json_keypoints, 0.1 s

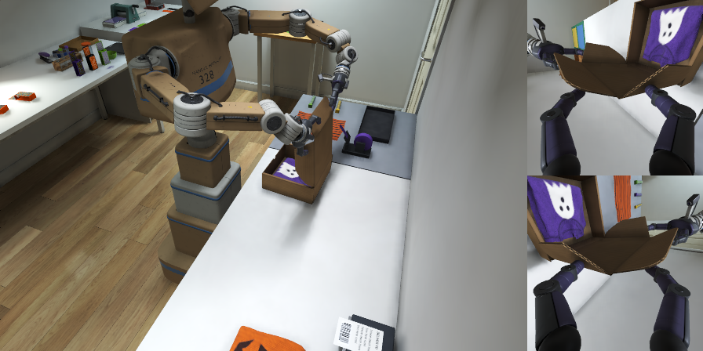R 517 -106 294, 12 81 -58, 16 56 81, 92, tips 0 -55 146, 0 53 147. L 531 100 294, 0 -83 -56, -9 56 -82, 91, tips 0 54 146, 0 -54 147. Base. Camera 734 -1075 947, -29 71 -64, 93 38 0
{"right": {"points": [502.7, -202.8, 363.0, 508.4, -137.0, 248.3, 526.4, -74.7, 339.5], "thumb": [0.0, -55.2, 145.8], "index": [0.0, 53.3, 146.6]}, "left": {"points": [531.1, 198.8, 361.3, 526.2, 130.8, 248.0, 536.5, 68.6, 339.1], "thumb": [0.0, 53.6, 146.0], "index": [0.0, -53.7, 146.8]}, "base": [0.0, 0.0, 0.000]}

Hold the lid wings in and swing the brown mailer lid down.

{"right": {"points": [500.7, -203.3, 358.0, 506.1, -130.7, 248.9, 524.3, -75.8, 338.0], "thumb": [0.0, -51.8, 145.8], "index": [0.0, 50.3, 146.6]}, "left": {"points": [529.3, 199.7, 356.4, 523.0, 125.1, 249.0, 534.7, 70.3, 337.4], "thumb": [0.0, 50.8, 146.0], "index": [0.0, -49.8, 146.9]}, "base": [0.1, 0.2, 0.000]}
